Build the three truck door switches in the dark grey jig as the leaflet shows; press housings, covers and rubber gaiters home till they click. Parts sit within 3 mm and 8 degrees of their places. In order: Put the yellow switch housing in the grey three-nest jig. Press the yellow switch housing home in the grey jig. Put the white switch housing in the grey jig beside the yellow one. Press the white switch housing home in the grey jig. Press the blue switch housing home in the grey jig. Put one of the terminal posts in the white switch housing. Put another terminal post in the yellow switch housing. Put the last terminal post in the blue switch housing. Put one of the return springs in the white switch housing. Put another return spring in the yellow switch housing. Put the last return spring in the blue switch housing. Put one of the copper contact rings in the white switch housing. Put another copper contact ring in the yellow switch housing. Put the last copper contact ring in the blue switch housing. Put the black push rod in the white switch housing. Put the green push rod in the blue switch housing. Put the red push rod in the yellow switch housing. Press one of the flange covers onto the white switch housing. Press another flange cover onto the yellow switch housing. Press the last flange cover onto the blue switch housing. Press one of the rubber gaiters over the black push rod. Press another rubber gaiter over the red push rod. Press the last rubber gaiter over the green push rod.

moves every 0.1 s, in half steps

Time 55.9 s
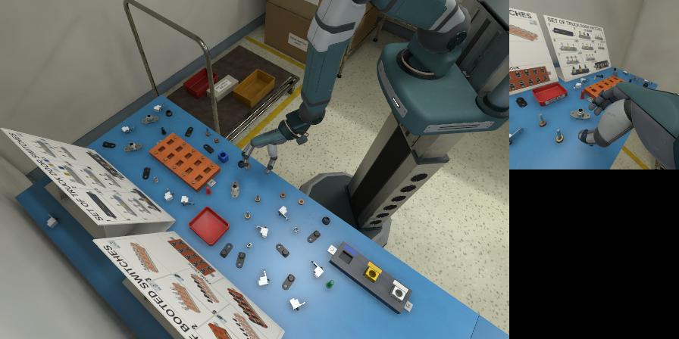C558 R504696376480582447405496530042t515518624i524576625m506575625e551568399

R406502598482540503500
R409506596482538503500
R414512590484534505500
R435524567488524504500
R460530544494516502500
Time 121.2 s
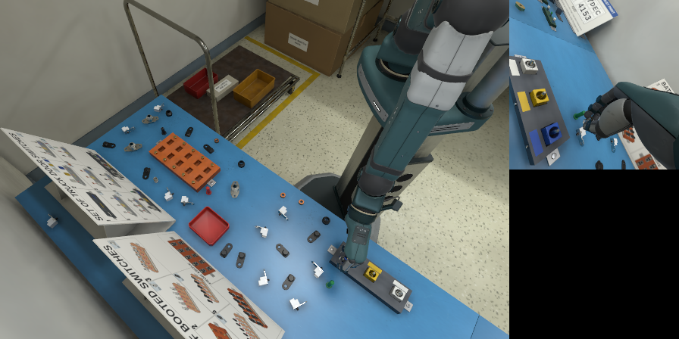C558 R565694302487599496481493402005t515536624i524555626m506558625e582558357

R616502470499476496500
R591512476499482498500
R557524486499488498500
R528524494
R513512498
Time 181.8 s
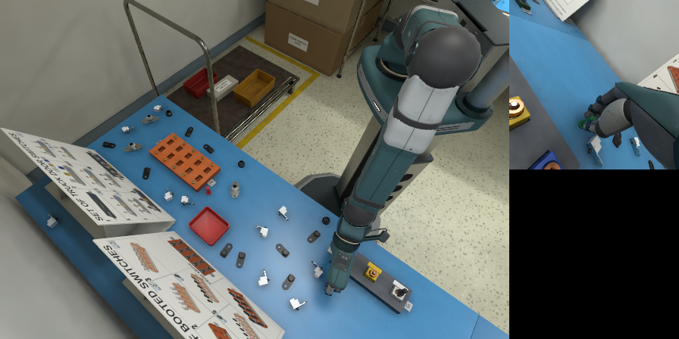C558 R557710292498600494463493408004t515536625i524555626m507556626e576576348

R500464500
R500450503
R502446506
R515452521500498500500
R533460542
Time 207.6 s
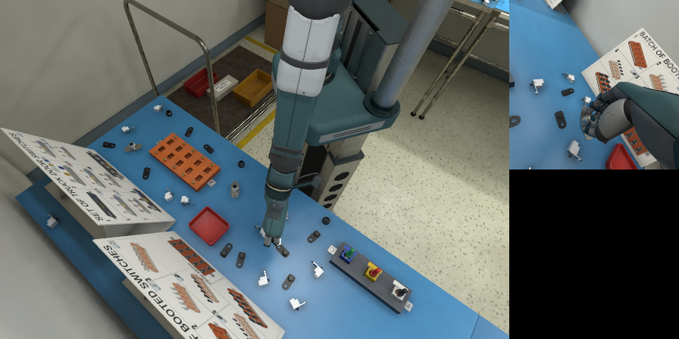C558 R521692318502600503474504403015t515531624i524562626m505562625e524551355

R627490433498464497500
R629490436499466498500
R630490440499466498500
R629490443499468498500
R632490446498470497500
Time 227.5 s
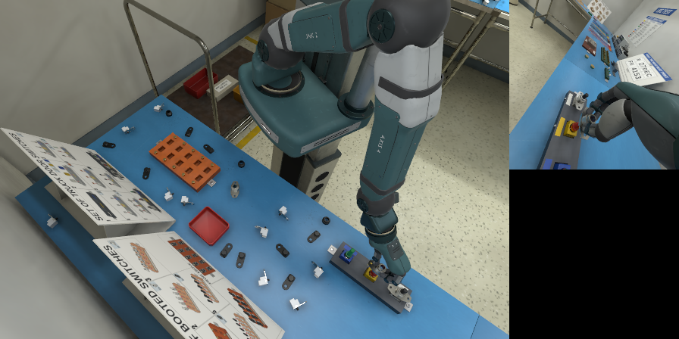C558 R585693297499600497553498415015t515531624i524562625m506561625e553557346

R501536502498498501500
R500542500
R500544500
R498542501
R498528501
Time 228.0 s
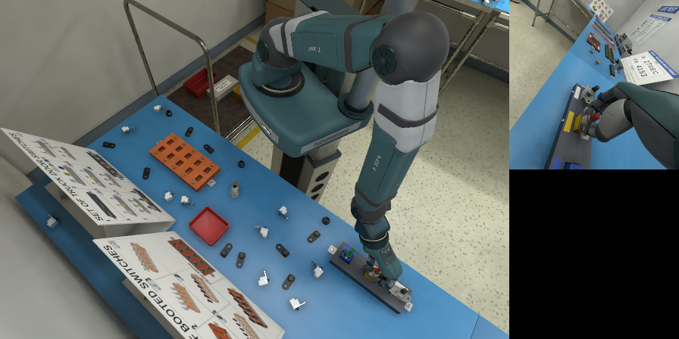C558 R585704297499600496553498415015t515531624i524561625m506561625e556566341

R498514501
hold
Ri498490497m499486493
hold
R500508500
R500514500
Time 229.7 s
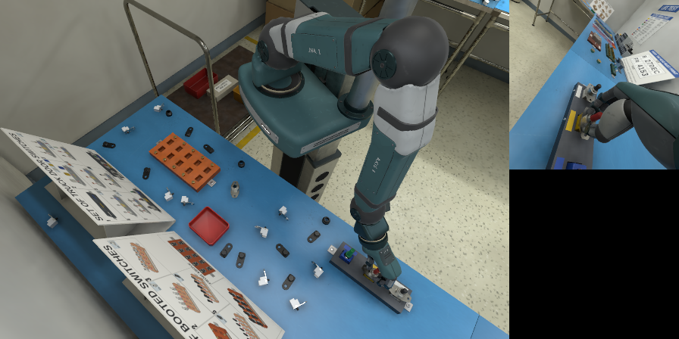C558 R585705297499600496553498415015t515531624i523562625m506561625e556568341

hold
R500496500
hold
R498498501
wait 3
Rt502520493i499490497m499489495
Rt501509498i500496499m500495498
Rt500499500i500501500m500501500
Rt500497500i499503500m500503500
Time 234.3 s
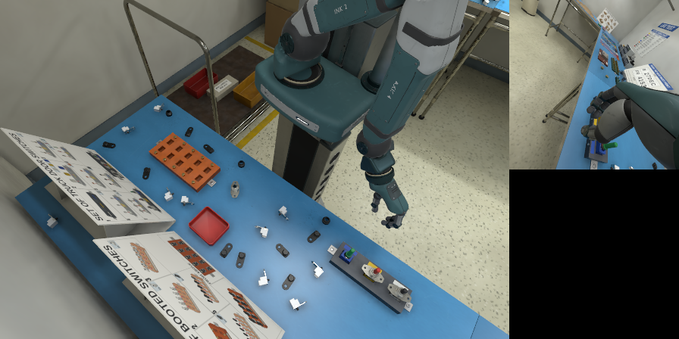C558 R593687333499600496558497418024t515527624i524567625m506567626e566547364

B438500500
B436500500
B436500499
B439500499
B444500499
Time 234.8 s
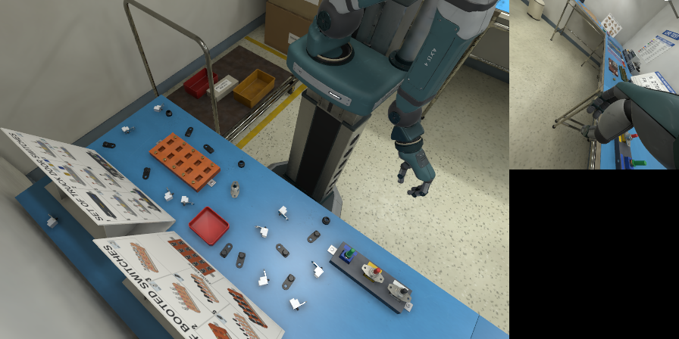C558 R617687357499600496557497418024t515527624i524567625m506567626e590547387

B452500500
B463500500
B474500500
B487500500
hold
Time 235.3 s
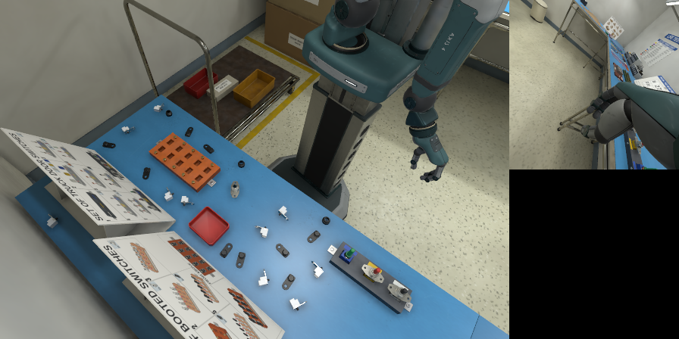C558 R628687367499600496557497418024t515527624i524567625m506567626e603547400

hold
hold
hold
hold
hold
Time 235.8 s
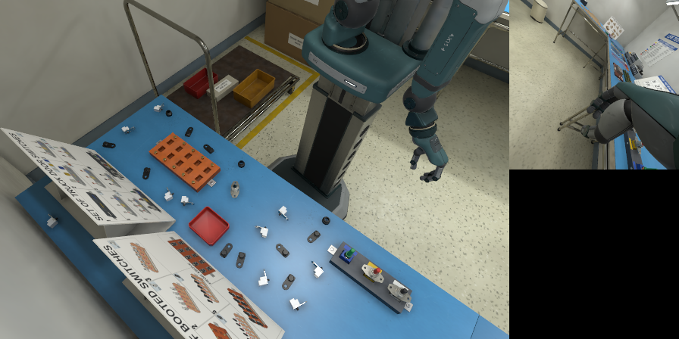C558 R628687367499600496557497418024t515527624i524567625m506567626e603547399

R496500498t500498500i500502500m500501499
R481500491502504503500t500495500i500505500m500505499
R459502485508510507500
R428504473514520509500
R401506463515526511500
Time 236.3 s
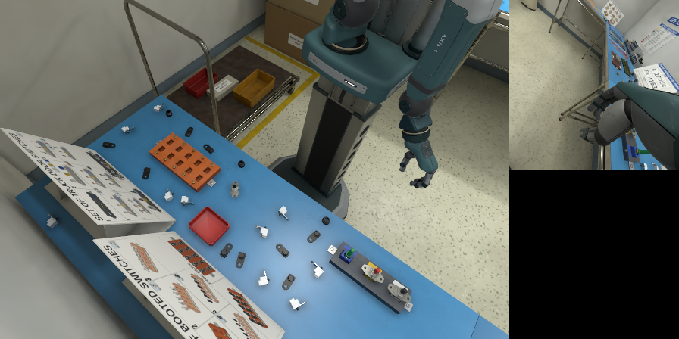C558 R617687363494600504549506413034t515523624i524571625m506572625e598546398

R385506460515530511500
R376506462514534509500
R370506471511536505500
R366506479505538504500
R365506487500540500500
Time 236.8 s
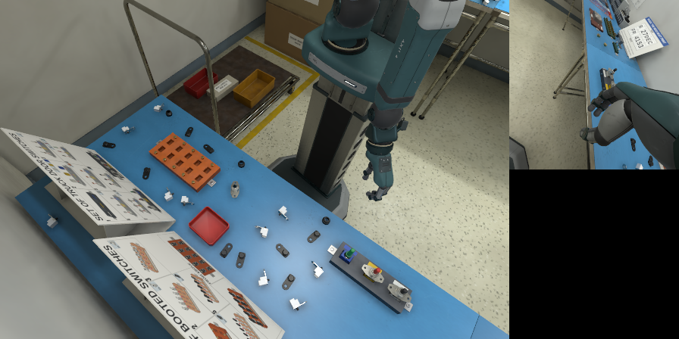C558 R585689355493599515518516403034t515522624i524572625m506572625e579546392

R365508495497540500500
R362508501496542501500
R360510505496542501500
R363510508493542500500
R365510512491542501500
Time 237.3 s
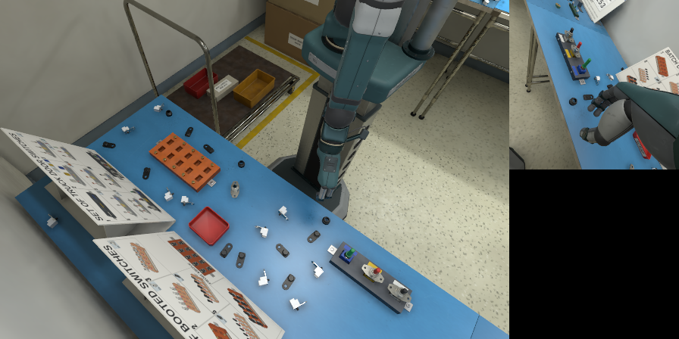C558 R551692355500599512480512403034t515522624i524572625m506572625e558548390

R364510517491540501500
R364510520492540503500
R365510522492538503500
R367510525492538503500
R368510527492536503500
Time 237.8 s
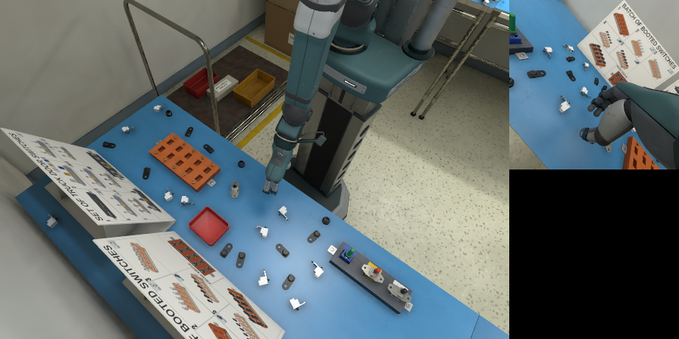C558 R517694360502600505447506415034t515522624i524572625m506572625e538553394

R368514529492536503500
R374518530494532505500
R385524529495528504500
R416530521495520504500
R451532514497512502500
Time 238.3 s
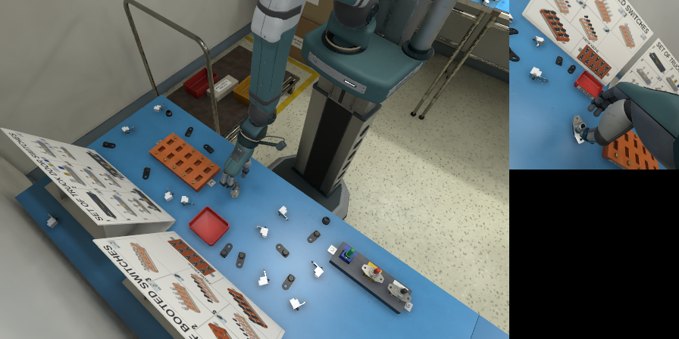C558 R491701365501600500428501431034t515522624i524572625m506572625e521560399

R476522508
hold
hold
hold
R501522502
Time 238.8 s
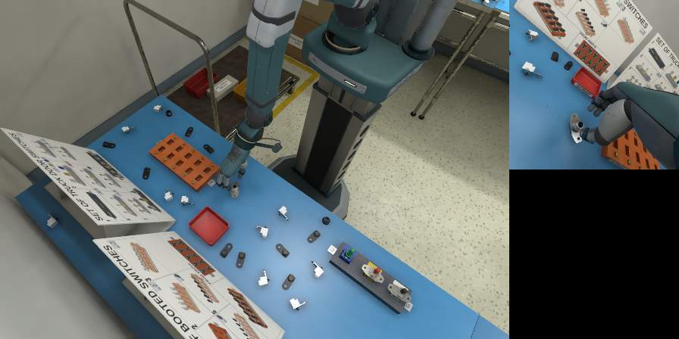C558 R488703366500600500427500431034t515522624i524572625m506572625e518563399

R501544502
R500550500
R500542500
R500526500
hold
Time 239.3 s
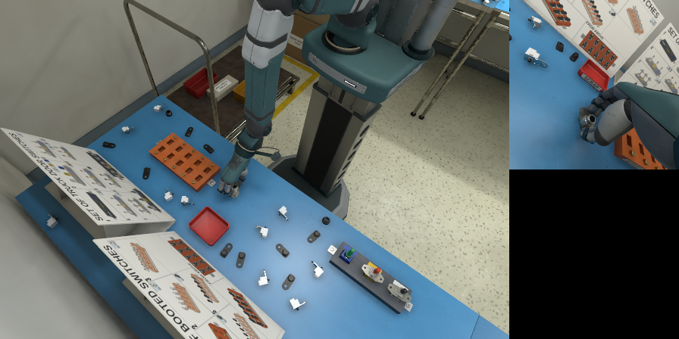C558 R489713366500600500427500431034t515522624i524572625m506572625e515573396

hold
hold
Rt500505500i500496500m500496500
hold
Ri500496500m500496500
Rt500503500i500496500m500496500
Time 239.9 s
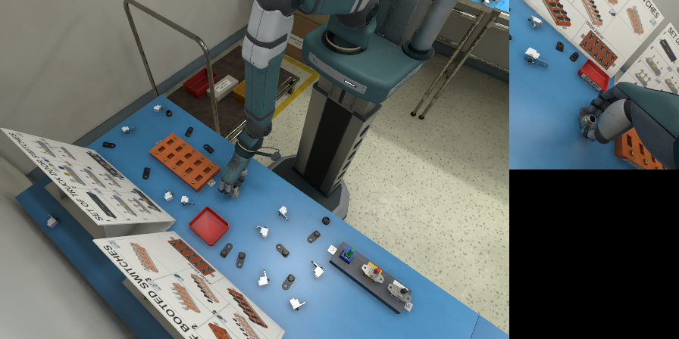C558 R489713366500600500427500431025t515527624i524567625m506568625e515573396

Rt500503500i500496500m500496500
Ri500496500m500496500
Rt500503500i500496500m500496500
Rt500501500i500496500m500496500
Rt500499500i500501500m500499500
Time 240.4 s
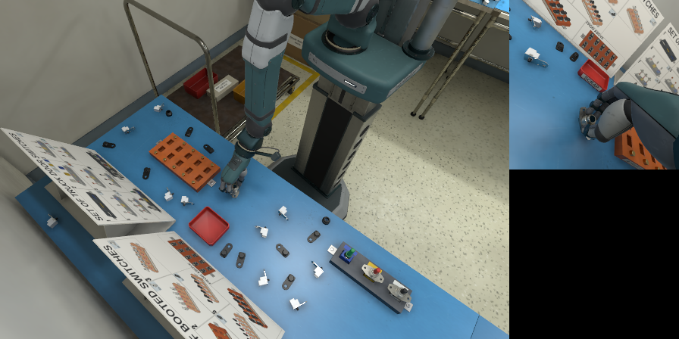C558 R489713366500600500427500431019t515528624i524562625m506562625e515573396

Rt501509498i499497499m500497499
Rt502519494i498492497m500494497
Rt503526491i498488496m500490495
R500490500t502523491i498488496
R500470500t502523492i498487496m500489496
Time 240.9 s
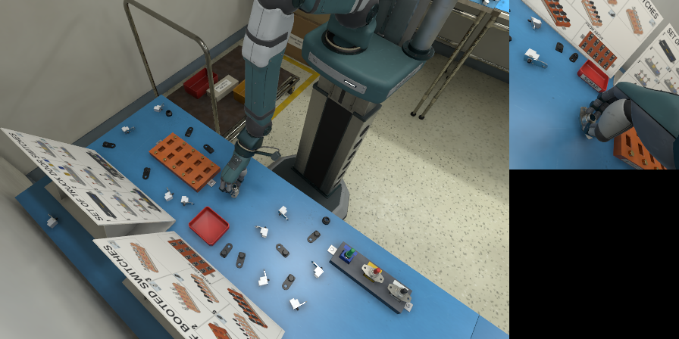C558 R489712366500600500427500431015t516532623i524563625m506562624e515572396

R503452500
R502442499
R518442487500494500500
R545448467500486500500
R576458447500476500500
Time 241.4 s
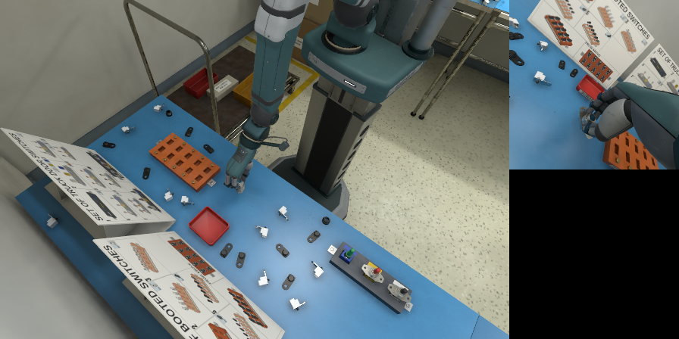C558 R495697361500600500432500426015t515532624i524562625m507562625e523560399

R598468431501468502500
R609476423500466500500
R616480421502466499500
R617480420500464500500
R617480420500464500500
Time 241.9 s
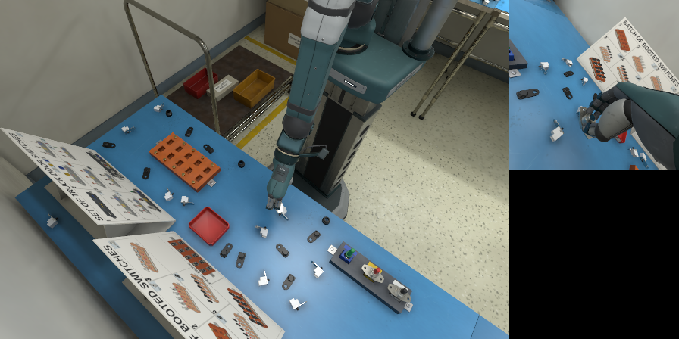C558 R524691342499600501459500409015t515532624i524562625m507562625e541554391

R619480418500466500500
R619480418500468500500
R620480420500468500500
R620480420500468500500
R616482421500470500500
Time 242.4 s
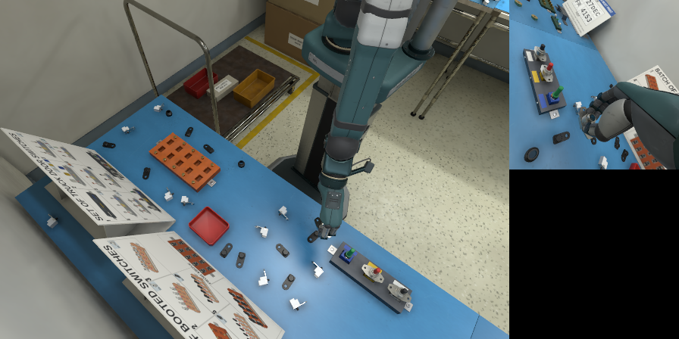C558 R553686321497600501488501401015t515532624i524562625m507562625e559552386

R611488424500474500500
R592502440499480498500
R561520461499488498500
R531524482499494498500
R512512493m499489494
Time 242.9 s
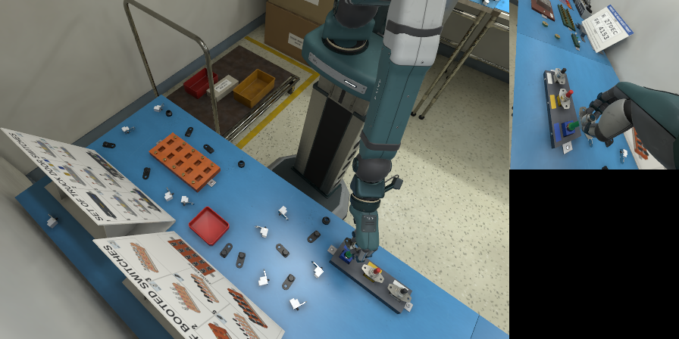C558 R570688310497600501501501400015t515532624i524562625m507562625e568558381

hold
hold
hold
R500510500494498502500
R501520502490496503500
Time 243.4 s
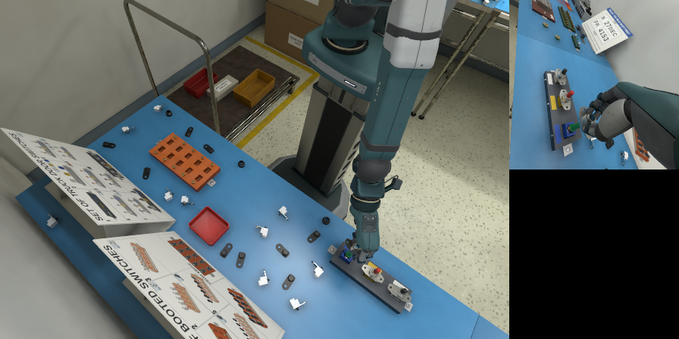C558 R570690310497600497502498400015t515532624i524562625m507562624e569559380

R501524502492496503500
R501526502
R500532500
R500538500
R500538500
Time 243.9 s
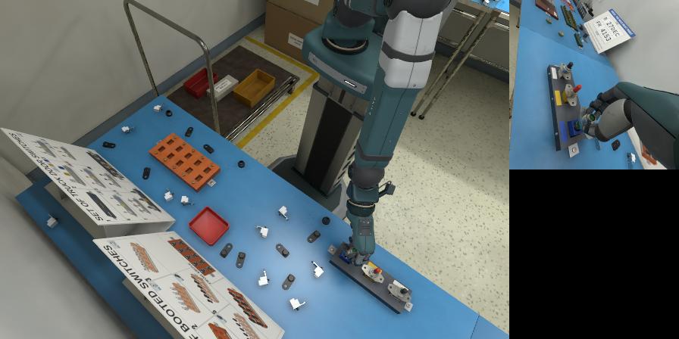C558 R571698310496600495503496400015t515532624i524562625m507562624e569565376

R498538501
R498534501
R500528500
R501516502
hold
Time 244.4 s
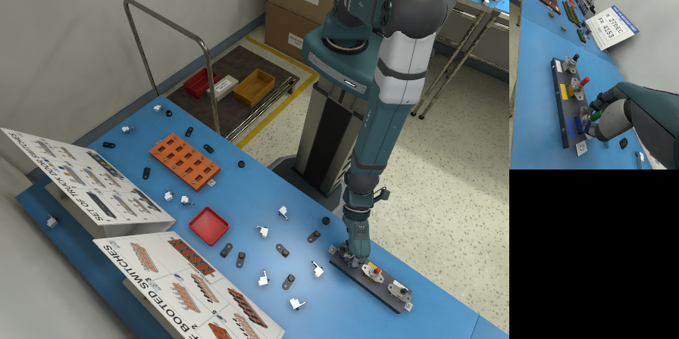C558 R570705310496600495503495400015t515532624i524562625m506562624e569571372

hold
R500504500
hold
R500510500
R500516500
R500522500
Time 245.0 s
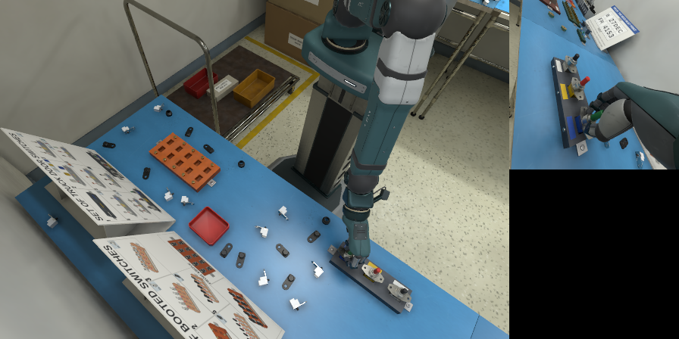C558 R570705310496600495503495400015t515532624i524562625m506562624e569572372

R502526499
R502528499
hold
hold
R500516500
R500506500
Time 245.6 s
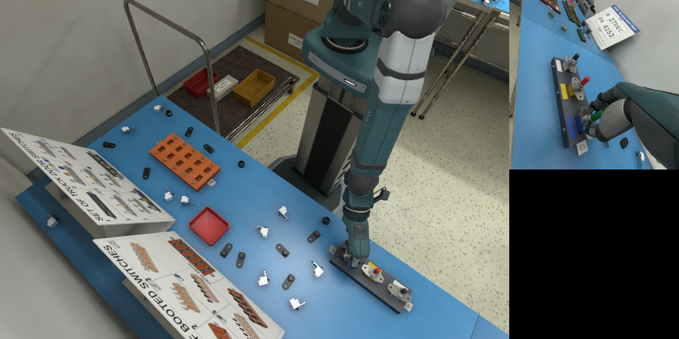C558 R570705310496600496503496400015t515532624i524562625m506562624e569572372

R500500500
R500496500
R502494499
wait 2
R500500500
hold
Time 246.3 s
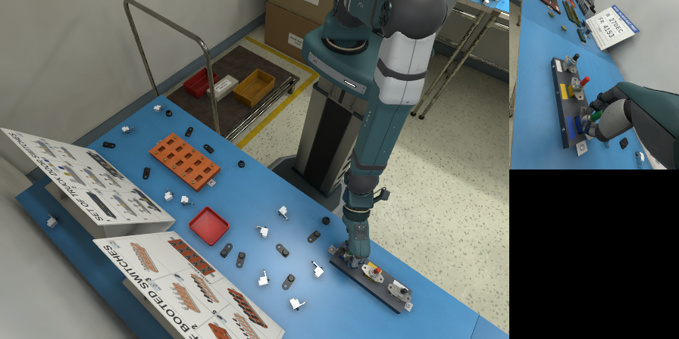C558 R570705310496600495503496400015t515531624i524561625m506562624e569571372

R500498500
hold
R500500500
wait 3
Ri498489496m499490496
Rt501511497i499495499m500495499
